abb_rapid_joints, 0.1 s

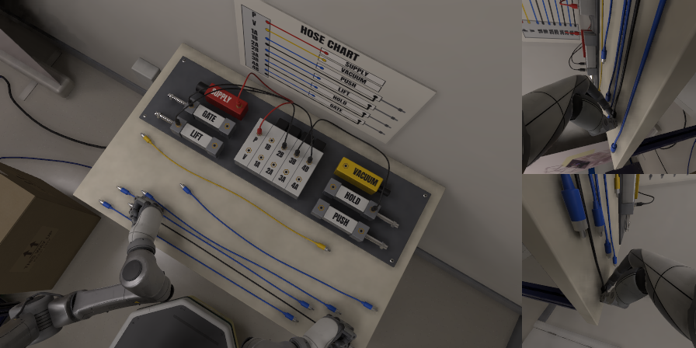R joints 1 26 -31 118 -39 -92 14, 485 -377 14, 1 -78 -63, 100 -2 4, 2, tips 16 36 136, 17 61 136, 7 47 80, -11 43 71. L joints 6 15 -40 113 -47 -98 13, 493 268 14, 4 78 -63, -100 2 -4, 2, tips 16 -38 134, 17 -64 136, 7 -47 80, -11 -43 71. Torso joints 789. Base. Camera 529 -104 1087, 20 12 -97, 51 -86 0
T_ROB_R: MoveAbsJ [0.5,25.5,-30.7,118.0,-38.7,-92.2,13.5], vmax, fine, tool0;
T_ROB_R: g_MoveTo 1.9;
T_ROB_R: Set_thumb [16.0,36.0,135.8];
T_ROB_R: Set_index [17.1,61.4,136.3];
T_ROB_R: Set_middle [6.9,46.8,80.1];
T_ROB_R: Set_ring [-10.8,43.5,70.9];
T_ROB_L: MoveAbsJ [5.8,15.1,-39.9,113.2,-46.9,-98.1,12.7], vmax, fine, tool0;
T_ROB_L: g_MoveTo 1.6;
T_ROB_L: Set_thumb [16.4,-37.8,134.5];
T_ROB_L: Set_index [16.8,-64.1,135.8];
T_ROB_L: Set_middle [6.6,-47.1,80.0];
T_ROB_L: Set_ring [-10.7,-43.3,71.5];
Set_torso [789.3];
Set_base [0.0,0.0,0.0];

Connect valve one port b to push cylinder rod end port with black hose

T_ROB_R: MoveAbsJ [0.4,25.6,-30.6,117.9,-38.6,-91.8,13.9], vmax, fine, tool0;
T_ROB_R: g_MoveTo 0.0;
T_ROB_R: Set_thumb [18.0,54.0,129.2];
T_ROB_R: Set_index [19.6,48.0,130.7];
T_ROB_R: Set_middle [6.9,46.8,77.1];
T_ROB_R: Set_ring [-10.8,43.5,68.4];
T_ROB_L: MoveAbsJ [5.7,15.1,-39.8,113.2,-46.8,-98.0,13.0], vmax, fine, tool0;
T_ROB_L: g_MoveTo 0.0;
T_ROB_L: Set_thumb [17.9,-52.3,129.4];
T_ROB_L: Set_index [19.4,-49.4,130.8];
T_ROB_L: Set_middle [6.6,-47.1,77.0];
T_ROB_L: Set_ring [-10.7,-43.3,68.5];
